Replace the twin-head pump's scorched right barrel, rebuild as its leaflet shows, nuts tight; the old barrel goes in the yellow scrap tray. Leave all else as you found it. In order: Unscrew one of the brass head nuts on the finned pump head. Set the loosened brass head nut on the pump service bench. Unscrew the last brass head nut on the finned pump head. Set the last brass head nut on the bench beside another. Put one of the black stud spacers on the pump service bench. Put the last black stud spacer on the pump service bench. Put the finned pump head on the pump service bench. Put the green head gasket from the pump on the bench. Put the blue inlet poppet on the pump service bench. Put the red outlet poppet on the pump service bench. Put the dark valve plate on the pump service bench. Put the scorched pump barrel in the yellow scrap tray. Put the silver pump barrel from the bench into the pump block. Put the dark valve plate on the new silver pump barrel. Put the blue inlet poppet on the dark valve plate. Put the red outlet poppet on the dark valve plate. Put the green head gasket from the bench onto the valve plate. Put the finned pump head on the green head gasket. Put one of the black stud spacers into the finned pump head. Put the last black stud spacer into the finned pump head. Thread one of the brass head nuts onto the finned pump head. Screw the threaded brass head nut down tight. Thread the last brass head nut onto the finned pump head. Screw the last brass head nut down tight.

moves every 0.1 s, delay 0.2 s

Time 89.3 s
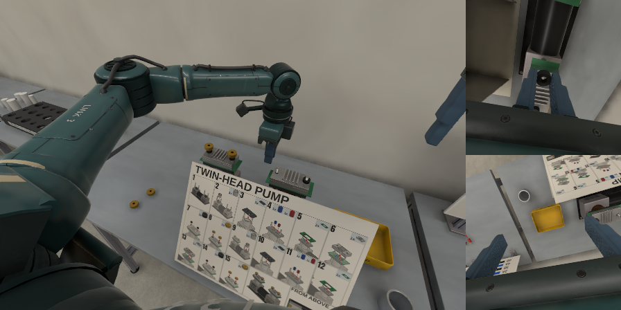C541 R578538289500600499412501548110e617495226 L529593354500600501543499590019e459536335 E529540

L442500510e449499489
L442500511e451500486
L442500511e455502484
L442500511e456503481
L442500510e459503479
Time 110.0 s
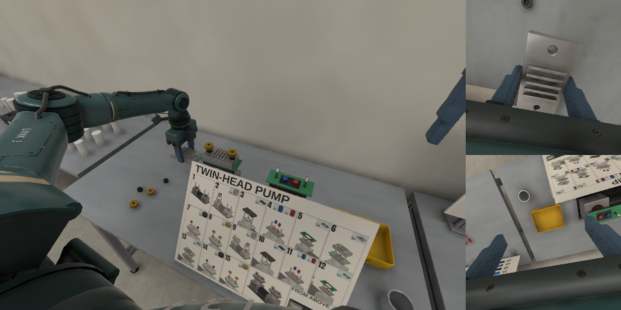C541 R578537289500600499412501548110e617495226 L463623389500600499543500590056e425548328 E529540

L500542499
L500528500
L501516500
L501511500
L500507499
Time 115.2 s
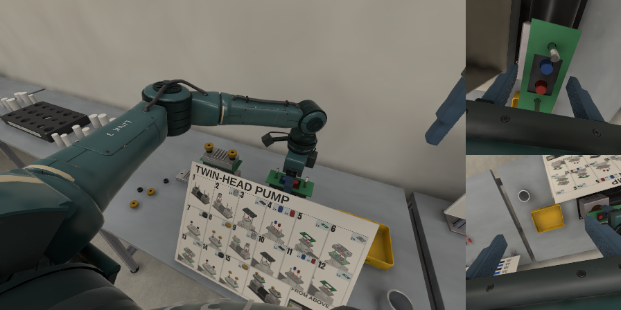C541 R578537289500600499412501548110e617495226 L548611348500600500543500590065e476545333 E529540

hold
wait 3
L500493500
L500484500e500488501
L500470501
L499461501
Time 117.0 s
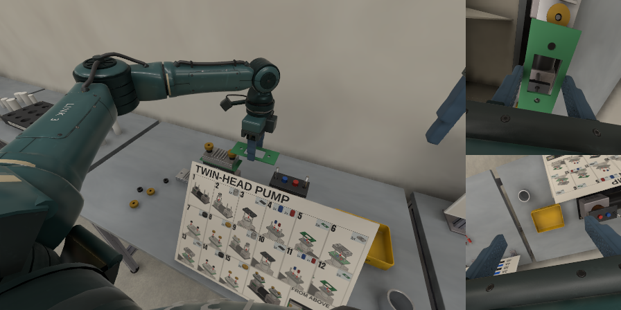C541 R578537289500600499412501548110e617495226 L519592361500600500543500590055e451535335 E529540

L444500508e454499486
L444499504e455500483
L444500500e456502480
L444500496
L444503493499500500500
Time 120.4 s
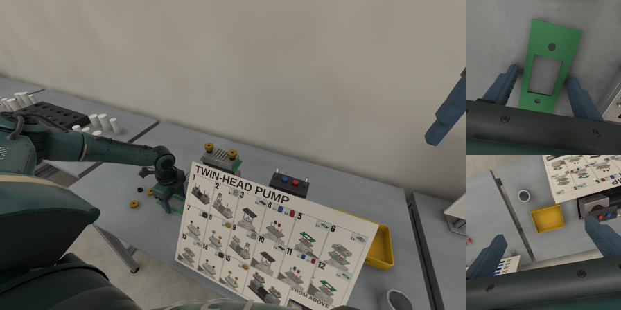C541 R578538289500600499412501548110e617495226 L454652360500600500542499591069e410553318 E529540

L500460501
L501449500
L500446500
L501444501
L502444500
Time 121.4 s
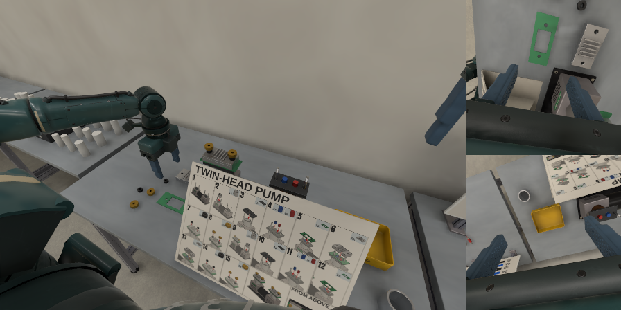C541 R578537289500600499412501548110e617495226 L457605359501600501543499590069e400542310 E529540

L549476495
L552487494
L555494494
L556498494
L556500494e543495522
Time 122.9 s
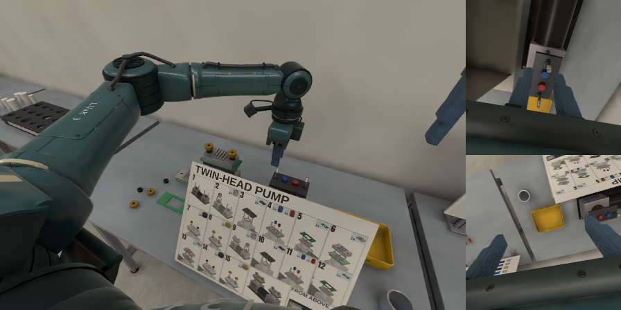C541 R578537289500600499412501548110e616495226 L538592350500600500543500590030e463535335 E529540

L506534500
L501529500
L500522500
L500518500
L500512500
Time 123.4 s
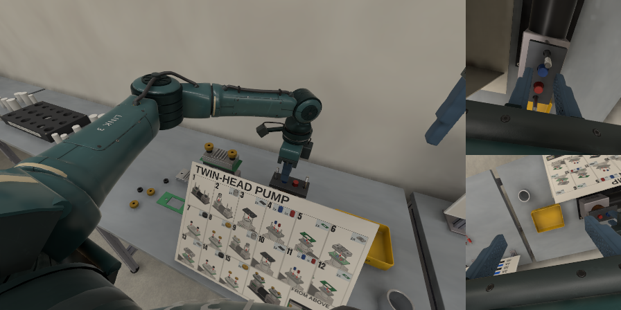C541 R578537289500600499412501548110e617495226 L544607350500600500543500590030e472542334 E529540

L500506500
hold
hold
L500499500500500500470
hold
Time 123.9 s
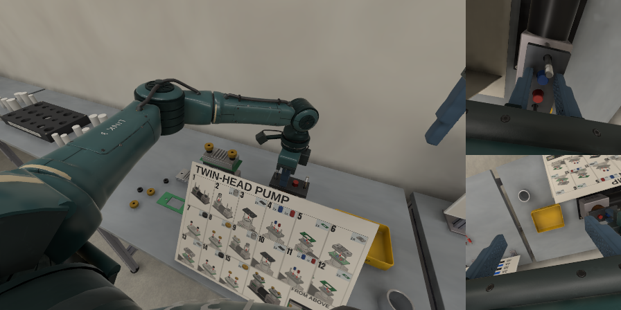C541 R578537289500600499412501548110e617495226 L544611350500600500543500590030e472545334 E529540

hold
L500500500
L500499500
L500493500e499493500
L500484500e500488501
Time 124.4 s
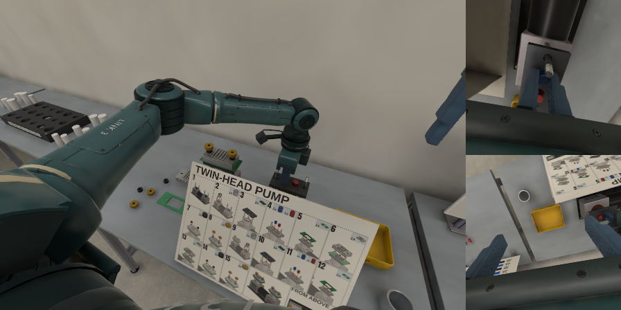C541 R578537289500600499412501548110e617495226 L544611350500600500543500590014e472545334 E529540

L500469500
L499459500
L495458501
L487469501
L473483503
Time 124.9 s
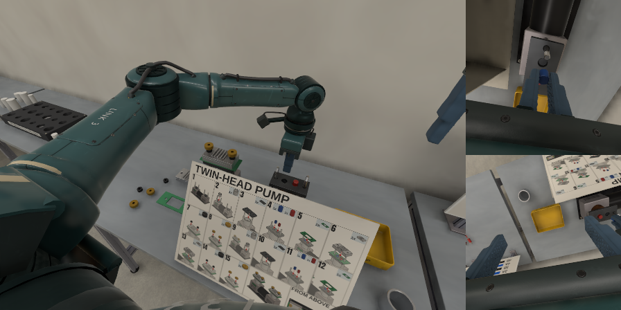C541 R578537289500600499412501548110e616495226 L544596350501600500543500590013e471538334 E529540

L459493504e459493502
L448499505
L443500505
L442500505
L443500505
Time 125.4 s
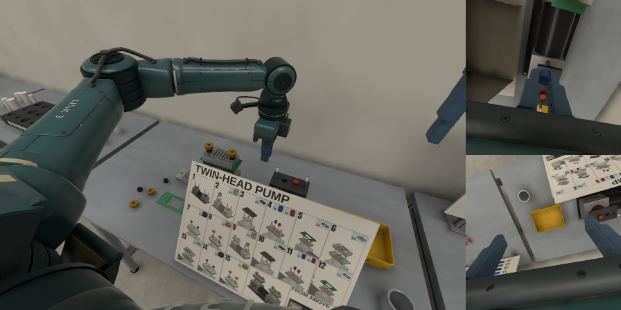C541 R578537289500600499412501548110e616495226 L525590352501600501543499590013e455533335 E529540

L442500506e450500486
L442500506
L442500505
L442500505
L443500506
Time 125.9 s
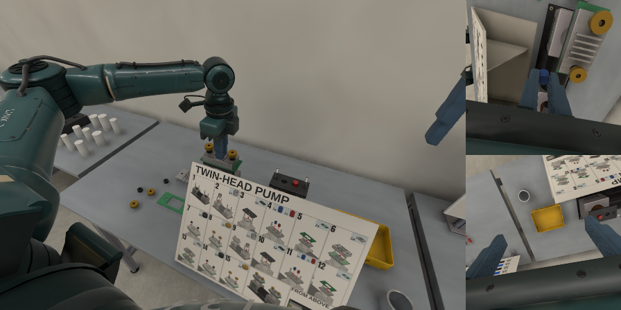C541 R578538289500600499412501548110e617495226 L495590355501600501543499590013e427535329 E529540

L442500506
L442500505
L442500505
L443500506
L443500506
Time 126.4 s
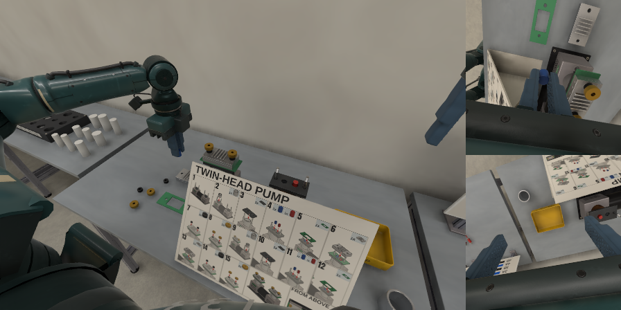C541 R578538289500600499412501548110e617495226 L464590357501600501543499590013e405539315 E529540

L442500506
L442500505
L442503506
L443508506
L446518505
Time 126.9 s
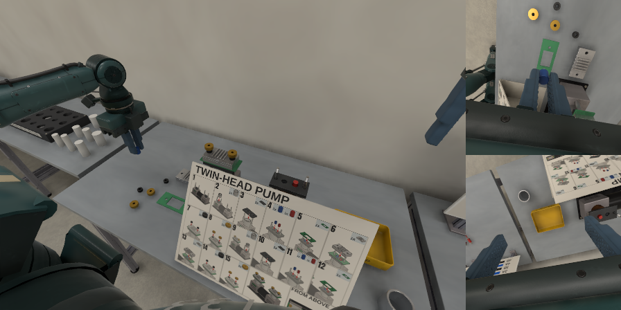C541 R578537289500600499412501548110e617495226 L434590360501600500543499590013e392541300 E529540

L452528504e494504486
L462540503500500501500e496505492
L473548502
L484554501
L493556500
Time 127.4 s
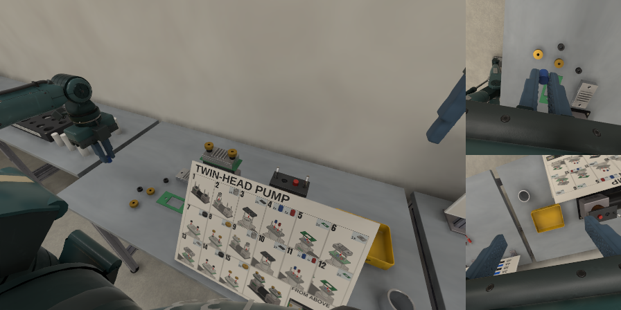C541 R578537289500600499412501548110e616495226 L410604362500600500543500590013e388542291 E529540

L498557500
L499558500
L500555499e514504521
L500548499e514505523
L500535499e512505518
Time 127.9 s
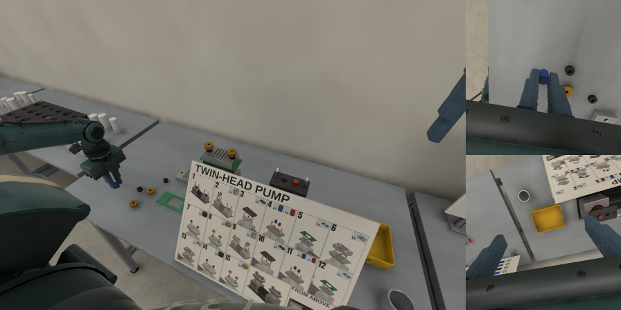C541 R578537289500600499412501548110e616495226 L406634363500600500543500590013e391543297 E529540

L500523500e508504513
L500513500
L500509501
L500506499
hold
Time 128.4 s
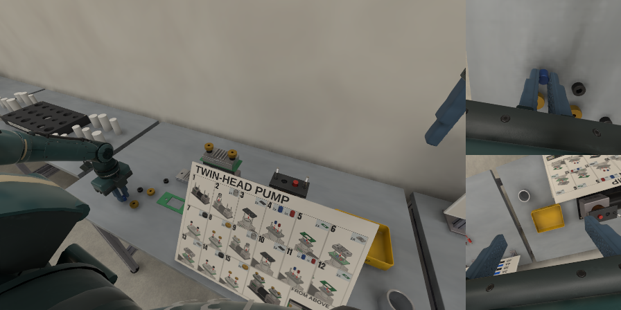C541 R578538289500600499412501548110e617495226 L407649363500600500543500591013e397546306 E529540

hold
L500501500500500500515
hold
hold
hold
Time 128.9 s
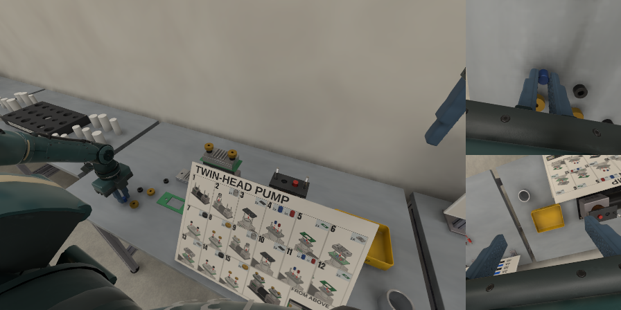C541 R578537289500600499412501548110e617495226 L407650363500600500543500590020e397547306 E529540

L500495500
L500487500
L500473501
L500459500
L501448500
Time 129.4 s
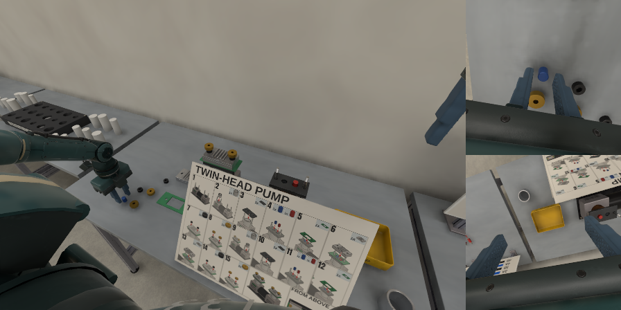C541 R578537289500600499412501548110e617495226 L407647362500600500543500590028e396546305 E529540

L501444500
L502443501
L504443501499500500500
L510444501
L518447500
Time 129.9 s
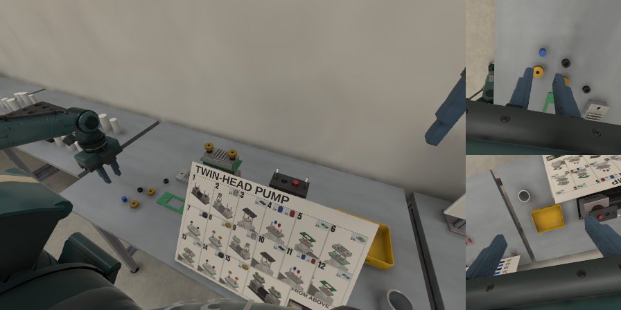C541 R578537289500600499412501548110e617495226 L407619363500600501543499590028e389543294 E529540

L529453500
L540462500
L549472500
L554482500
L556491500
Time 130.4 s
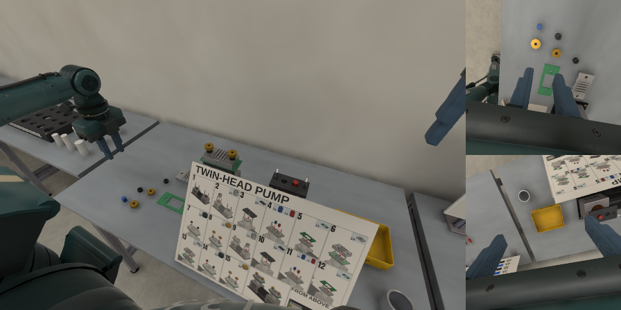C541 R578537289500600499412501548110e617495226 L421595362500600500543500590028e389542294 E529540

L557497499
Re500500499 L558500499e521493528
L559501499500500499500
L557499499
L558501497
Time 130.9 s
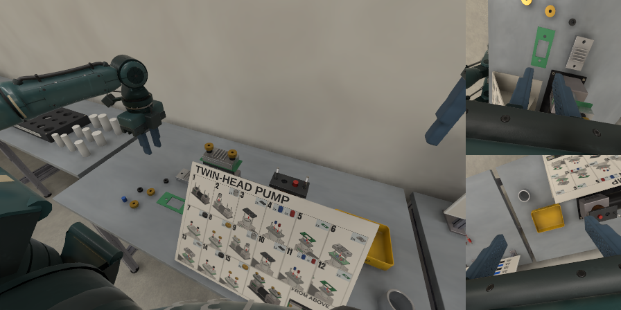C541 R578537289501600499412501548110e617495226 L450591362499600500543500590028e398540307 E529540

L558500496
L557500495
L557500493e538493525
L557501492
L557500492
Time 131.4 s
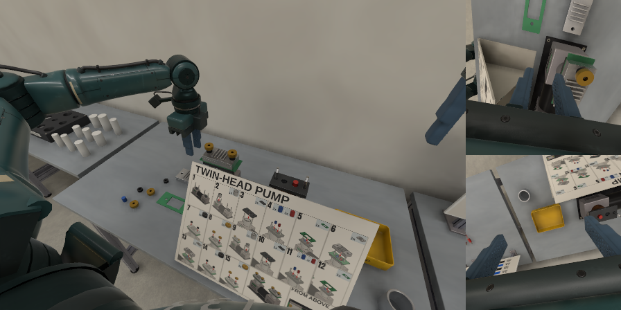C541 R578537289501600499412501548110e616495226 L480591360500600500543500590028e414537322 E529540

L557500490
L557500489
L556501488e546495512
L555500488
L556499488
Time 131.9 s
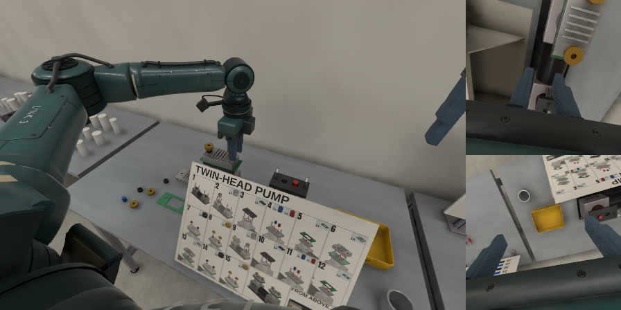C541 R578537289501600499412501548110e616495226 L510591355500600500543500590028e437535332 E529540

L556500488
L556500488
L552503489e549500496
L545509490e543502494
L532519493
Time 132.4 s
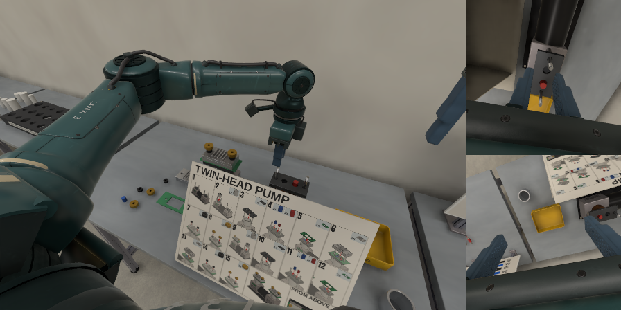C541 R578537289501600499412501548110e616495226 L542591348500600499543501590028e469534334 E529540

L518531496
L507535499
L502530500
L500522500
L500518500
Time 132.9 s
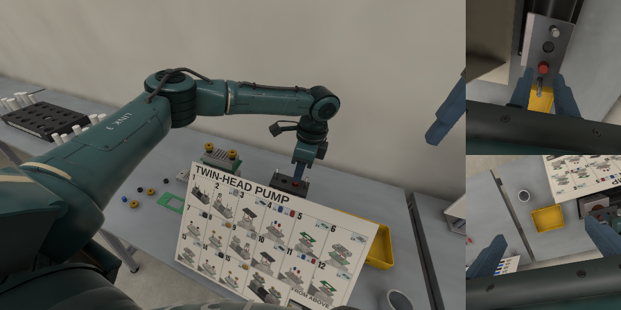C541 R578537289500600499412501548110e616495226 L551604346500600499543501591028e479540333 E529540

L500513500
L500506500
hold
hold
L500500500501500500472
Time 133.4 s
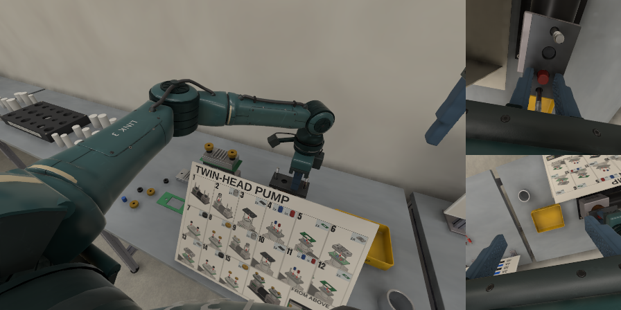C541 R578537289500600499412501548110e616495226 L551611347500600500543500590028e479545333 E529540

hold
L500500500500500500500
hold
hold
hold
L500498500
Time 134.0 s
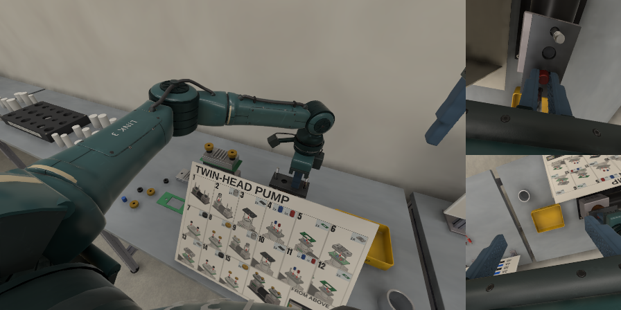C541 R578537289500600499412501548110e616495226 L551611346500600500543500591014e479545333 E529540

L500492500
L500484500e499488501
L500469500
L499458500
L495459501
L488469502
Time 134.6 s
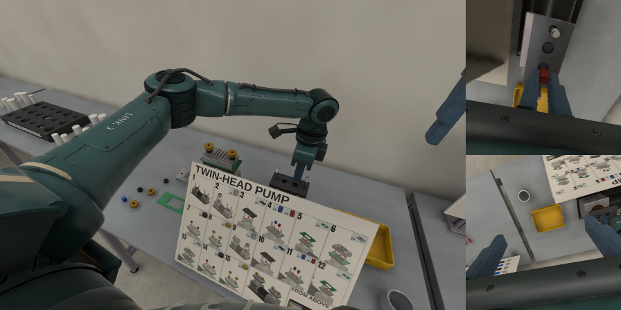C541 R578537289500600499412501548110e616495226 L551601346500600500543500590013e478540333 E529540

L473483504
L459493506e459493506
L447499507
L443500507
L443500507
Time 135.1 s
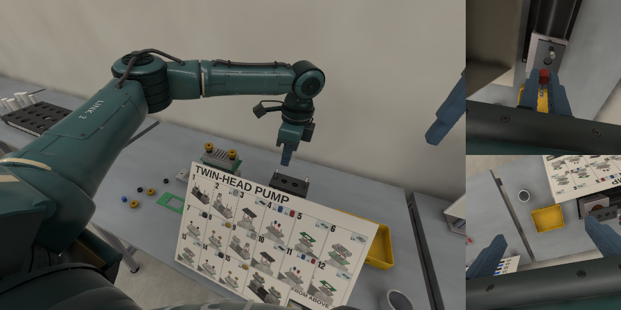C541 R578537289500600499412501548110e616495226 L538590348501600500543499590013e467534335 E529540

L443500507
L442500507e448501490
L441500506e449500486
L441499504e449502482
L441500503e452503479
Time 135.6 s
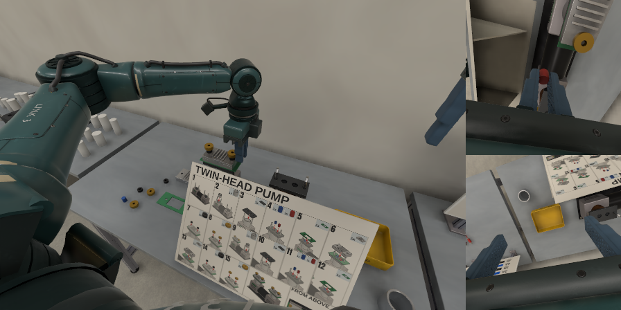C541 R578538289500600499412501548110e617495226 L508590352501600501543499590013e439534333 E529540

L443500502
L442500500
L442500498
L441500497
L442500496
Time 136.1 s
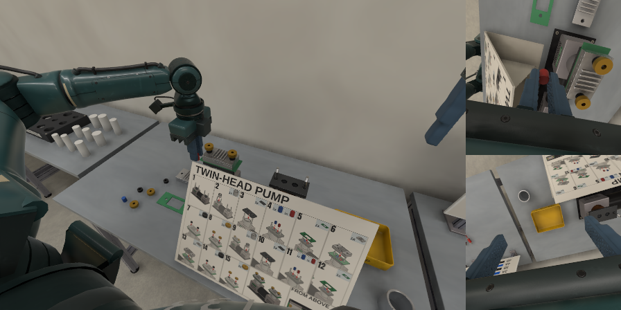C541 R578538289500600499412501548110e617495226 L477590353501600501543499590013e413536321 E529540

L442500495499500501500
L442503494
L444508494
L447517494
L451528495
